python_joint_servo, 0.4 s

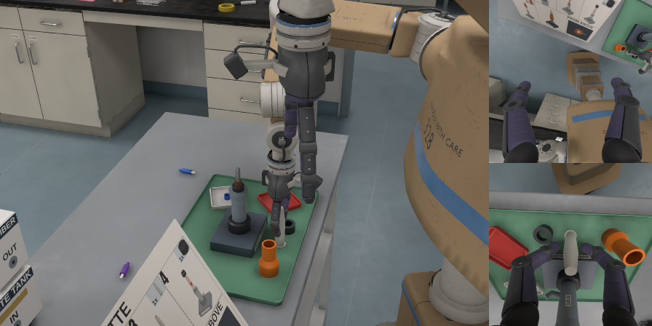R joints 100 25 -126 111 -57 -3 104, 337 -217 63, 0 0 -100, 36 93 0, 33, tips 0 -25 146, 0 24 147. L joints 163 -2 -146 79 -59 80 -115, 369 177 481, 0 0 -100, 0 -100 0, 126, tips 0 75 146, 0 -74 147. Torso joints 586. Base. Camera 471 767 848, -5 -85 -53, -100 7 -2
right.servo_j([1.740, 0.429, -2.191, 1.944, -1.001, -0.054, 1.821])
right.gripper.move(0.033)
right.move_thumb(0.000, -0.025, 0.146)
right.move_index(0.000, 0.024, 0.147)
left.servo_j([2.836, -0.035, -2.554, 1.379, -1.024, 1.402, -2.016])
left.gripper.move(0.126)
left.move_thumb(0.000, 0.075, 0.146)
left.move_index(0.000, -0.074, 0.147)
torso.move(0.586)
base.move(0.000, 0.000, 0.000)

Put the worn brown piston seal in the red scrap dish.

right.servo_j([1.736, 0.445, -2.150, 1.953, -1.042, -0.050, 1.821])
right.gripper.move(0.034)
right.move_thumb(0.000, -0.026, 0.146)
right.move_index(0.000, 0.025, 0.146)
left.servo_j([2.837, -0.035, -2.555, 1.377, -1.024, 1.404, -2.016])
